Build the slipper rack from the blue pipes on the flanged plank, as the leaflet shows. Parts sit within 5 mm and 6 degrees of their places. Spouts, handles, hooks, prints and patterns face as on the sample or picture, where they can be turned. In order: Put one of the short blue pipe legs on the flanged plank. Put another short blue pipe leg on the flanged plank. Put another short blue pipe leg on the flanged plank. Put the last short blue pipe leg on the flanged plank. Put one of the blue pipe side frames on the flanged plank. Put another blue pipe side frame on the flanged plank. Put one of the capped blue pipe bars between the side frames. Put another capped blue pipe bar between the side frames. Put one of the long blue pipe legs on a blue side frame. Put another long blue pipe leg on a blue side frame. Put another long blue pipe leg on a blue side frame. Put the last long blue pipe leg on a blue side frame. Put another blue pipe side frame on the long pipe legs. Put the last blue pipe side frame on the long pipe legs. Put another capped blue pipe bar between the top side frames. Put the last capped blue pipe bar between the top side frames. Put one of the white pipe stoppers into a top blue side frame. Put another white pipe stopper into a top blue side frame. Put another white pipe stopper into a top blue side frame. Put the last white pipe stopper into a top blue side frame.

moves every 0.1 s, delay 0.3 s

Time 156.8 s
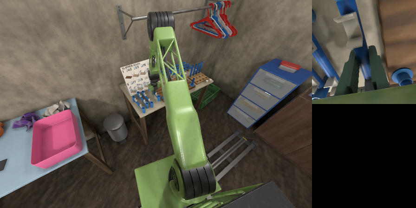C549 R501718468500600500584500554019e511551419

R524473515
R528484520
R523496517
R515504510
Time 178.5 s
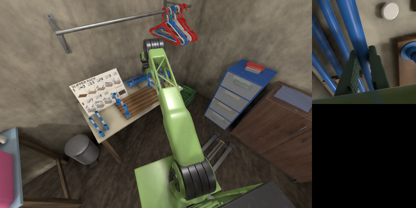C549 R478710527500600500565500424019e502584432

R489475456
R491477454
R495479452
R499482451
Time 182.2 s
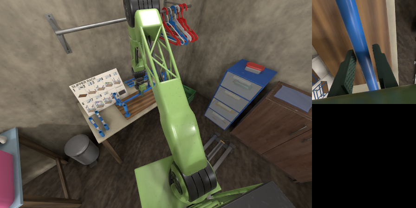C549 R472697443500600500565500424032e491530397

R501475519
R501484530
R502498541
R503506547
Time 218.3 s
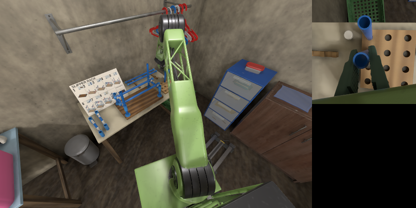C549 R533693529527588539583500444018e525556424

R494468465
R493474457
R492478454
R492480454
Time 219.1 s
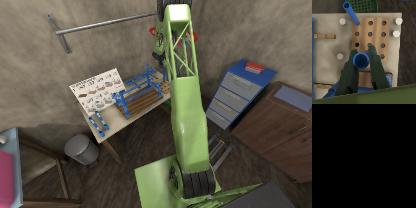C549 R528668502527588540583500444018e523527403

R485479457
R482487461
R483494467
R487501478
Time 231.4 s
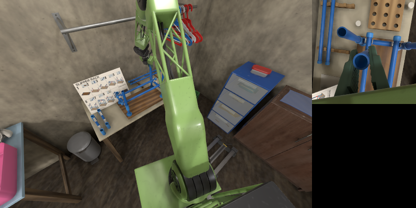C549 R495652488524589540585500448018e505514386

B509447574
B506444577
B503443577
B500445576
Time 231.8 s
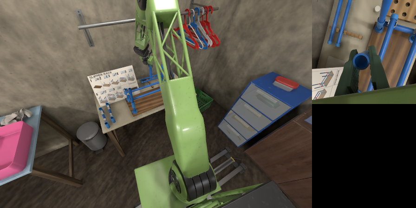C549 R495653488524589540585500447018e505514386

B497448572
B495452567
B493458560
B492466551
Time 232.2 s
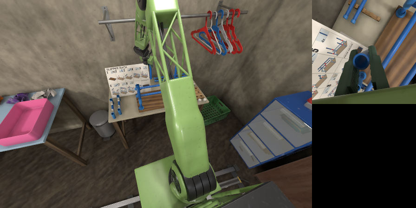C549 R495652488524589540585500447018e505514386

B493473540
B494481529
B496489517
hold
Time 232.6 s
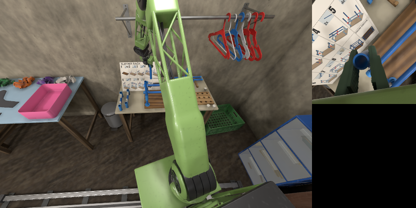C549 R495652488524588540585500447018e505514386

hold
hold
hold
hold
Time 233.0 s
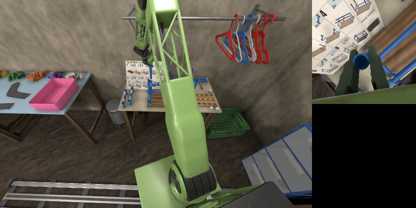C549 R495652488524588540585500447018e505514386

hold
R498504499
R496509498
R496513498
R497513499
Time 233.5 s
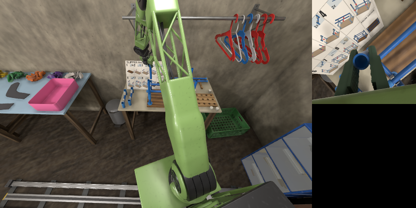C549 R495652488524589540585500448018e505514386

R499512500
R499511500
R500511499
R500512499
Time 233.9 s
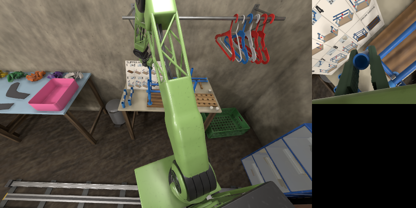C549 R493657488524588540585500447018e504516388

R500514499
R500518500
R500518500
R500516500
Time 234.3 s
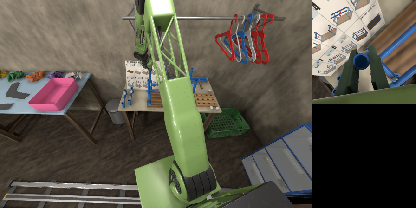C549 R493661488524588540585501447018e503518390

R500513500
R500512500
R500509500
R500506501
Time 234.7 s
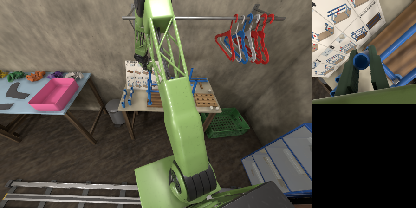C549 R493664488525588540585500448018e502520392

R500502501
R500499500
R500498500
hold
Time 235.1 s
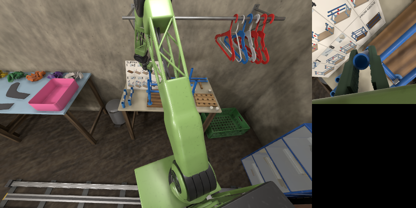C549 R493664488525588540585500448018e502520392

R500499500
hold
R500499500500500500520
hold
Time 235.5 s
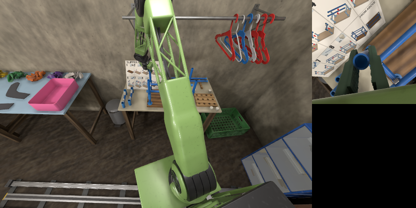C549 R493664488525589539585500448018e502520391

hold
hold
R500500500
R500495499
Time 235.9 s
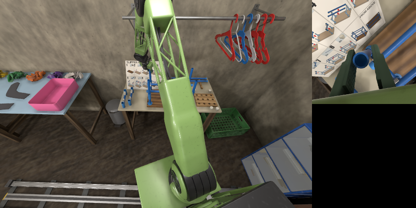C549 R493664488525589540585500448034e502520391

R500488499499499500500
R499475498499498501500
R496467496498498501500
R490470491497497502500
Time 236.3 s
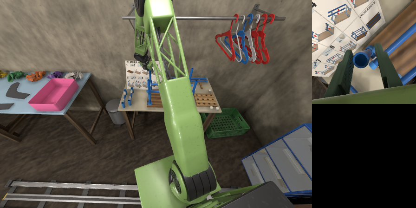C549 R493663487525589539585500447038e502519391

R483481487497495502500
R478498482496494502500
R473513478495494502500
R469528477494494503500
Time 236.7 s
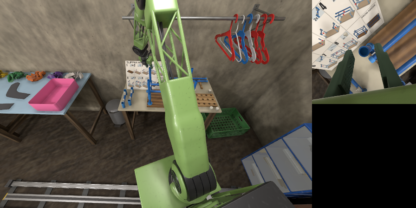C549 R491651485522590538587500451038e504513384

R467535476494493503500
R467539479493492503500
R467542483493492503500
R468543489492491503500
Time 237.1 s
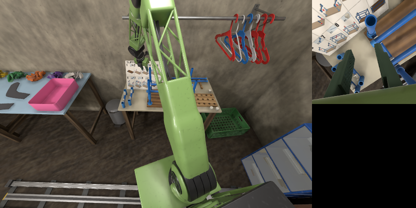C549 R480656476515593533591500459038e500512382

R469544492492490503500
R469545494491490503500
R468545495491490502500
R469544495491489502500
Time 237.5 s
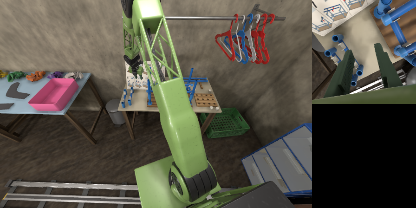C549 R466673469508597525596499471038e491521388

R470543494491489502500
R472540494491490502500
R476536495493492501500
R485526497495494500500
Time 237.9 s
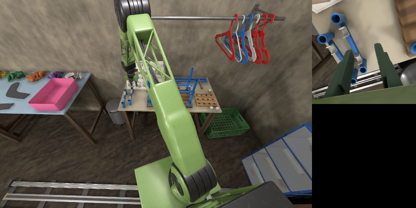C549 R452693466502599512599499486038e481536398

R491515498497496500500
R496507499
R499502500
hold
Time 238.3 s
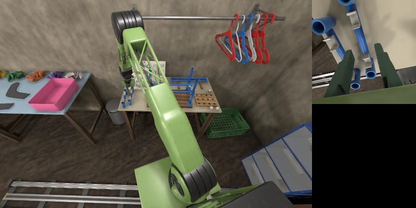C549 R442708464501600501600499499038e473550404

hold
hold
hold
hold
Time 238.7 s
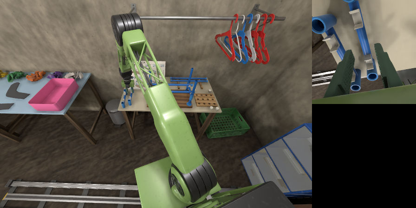C549 R441710464500600500600500500038e472552405

R500500501
hold
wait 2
R500505500
R500511500
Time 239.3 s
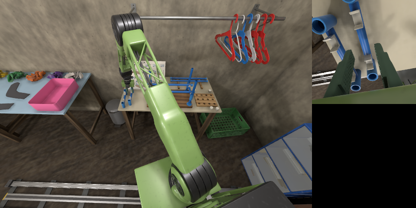C549 R441710464500600500600500500038e472552405

R500520500
R500527500499500501500
R500531500
R500530500
R500522499
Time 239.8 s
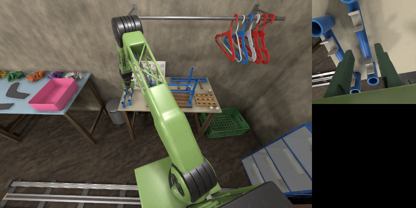C549 R441714464500600500600500500038e472555407

R500514500
R500506500
hold
hold
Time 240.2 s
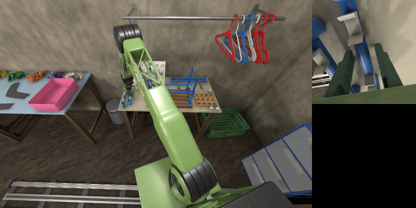C549 R441726464500600499600500500038e470564411

R500500500500500500462
hold
hold
hold
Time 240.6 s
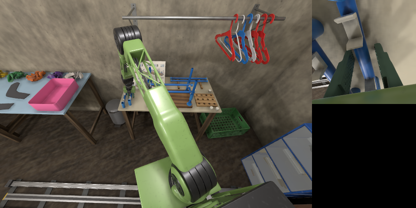C549 R441728464500600499600500500038e469566412

hold
hold
hold
hold
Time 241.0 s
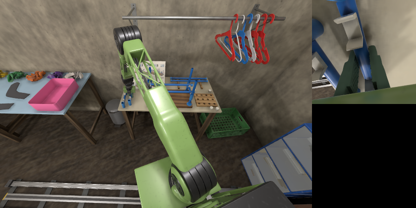C549 R441728464500600499600500500019e469566412

hold
R500499500
R500496500
R500491500
R501481499
R502469499500501500500
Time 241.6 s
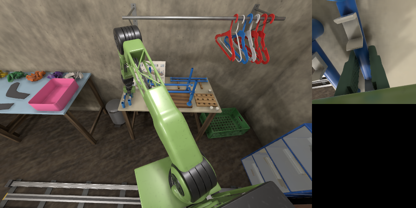C549 R441728464500600499600500500019e469566412

R504458500
R507452500
R512450499500501500500
R518451498
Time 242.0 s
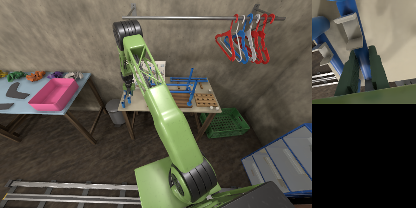C549 R442718464499600500600501499019e471559409

R523453498
R527455498
R528456497
R528456498
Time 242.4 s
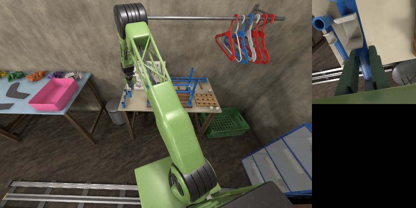C549 R448696463499600500600501498019e478543402

R527456499
R526455499
R526454499
R526455499
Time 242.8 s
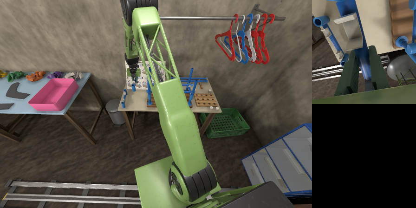C549 R460677463499600500600501498019e489528394

R530458500
R534463500
R537472500
R537483500
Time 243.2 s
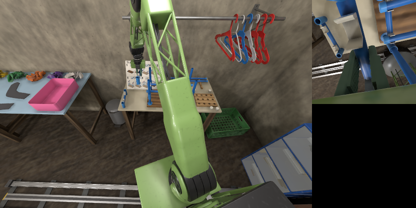C549 R472657462499600500600501498019e500515386

R531495500
R520501500
R510503500
hold
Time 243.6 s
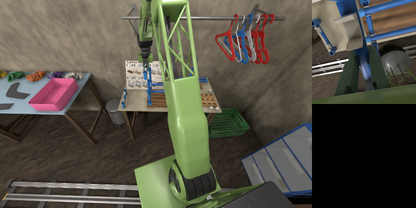C549 R487647462499600500600501498019e511507380

R501500500
hold
hold
R500505501
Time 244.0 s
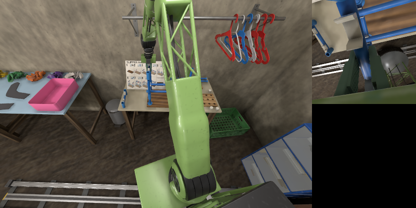C549 R491648462499600500600501498019e514507380

R500509501500501499500
R500511501
R499511500500500500500
R500513499
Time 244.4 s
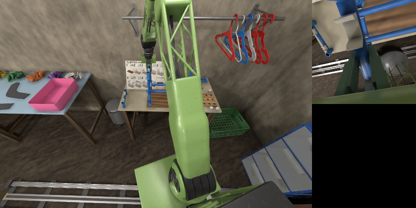C549 R491649463500600500600500498019e514507381

R500516499
R500516499
R500514500
R501510500
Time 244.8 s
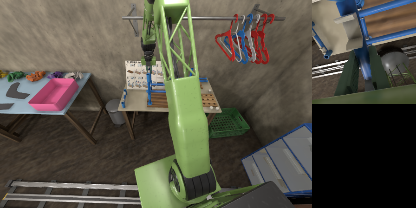C549 R491654463500600500600500498019e513509383

hold
R500507500
R500504500
R500502500
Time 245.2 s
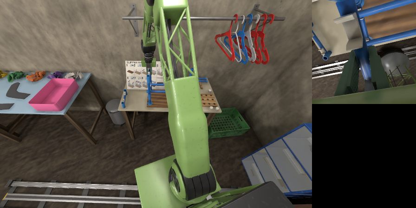C549 R491657463500600500600500498019e513511385

R500500500
hold
hold
R500500500500500500519
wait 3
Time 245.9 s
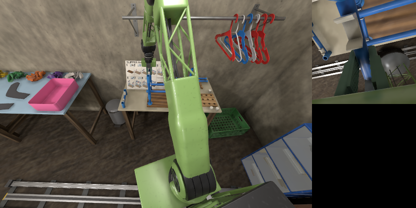C549 R491656462500600500600500498019e513510384

hold
hold
R500497500
R501492500
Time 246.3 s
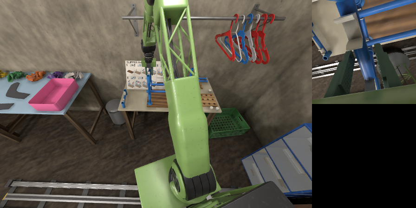C549 R491656462500600500600500498038e513510384

R498483499500501500500
R493474499
R484473498
R474480497
R464493497
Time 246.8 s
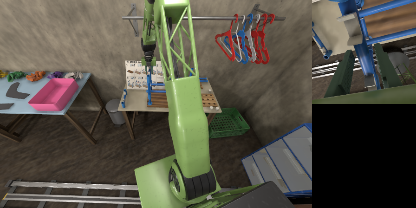C549 R491653462500600500600500497038e513509382

R457506496
R456519496500499500500
R460530496
R466538497
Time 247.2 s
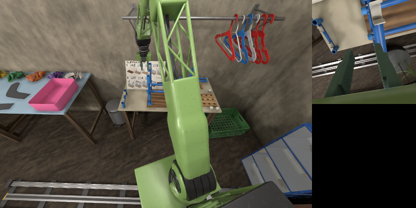C549 R481644461500600500600500497038e508506378

R472543497500499500500
R473544497
R472543497500499501500
R469541498500498501500
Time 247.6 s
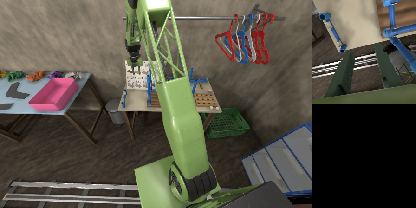C549 R463656459500600500600500498038e496513382

R467539498500498500500
R464537497500498500500
R463535497500498500500
R464536498501498500500
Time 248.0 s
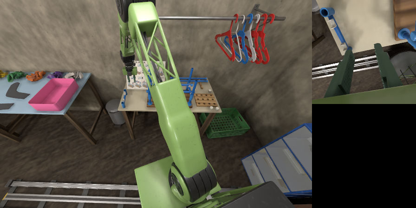C549 R451675458500600500600500500038e485525389

R467539498501498500500
R473540498500498501500
R481538499500498501500
R488531500
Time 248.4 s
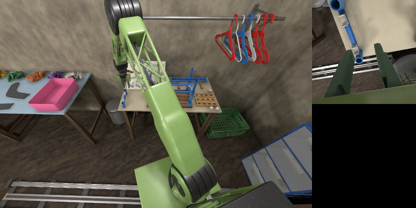C549 R435691457501600500600499503038e472538394

R494521500
R499512500
hold
hold
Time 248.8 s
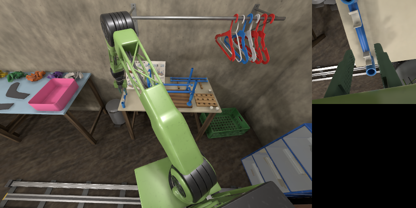C549 R426707456500600500600500505038e463550398

hold
hold
R500505500500499500500
R500511499
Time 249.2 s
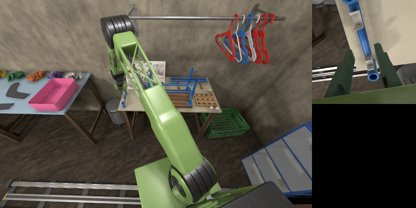C549 R426710456500600500600500505038e462553399

R500520499
R500526500
R500531500
R500530500
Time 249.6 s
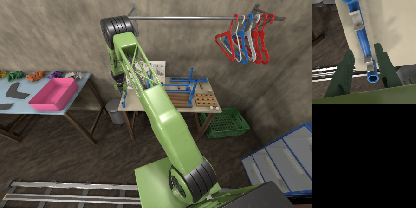C549 R426712456500600500600500506038e462554400

R500522500
R500514500500499500500
hold
R500502500
